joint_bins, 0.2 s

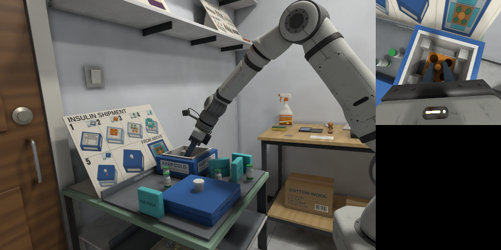R joints 27 26 105 40 27 113, 639 -216 70, 53 7 -85, 13 -99 0, 21. Torso joints 401. Camera 331 578 333, 35 -92 -17, -94 -34 -7

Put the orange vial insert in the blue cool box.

128 128 128 128 128 128 61 128
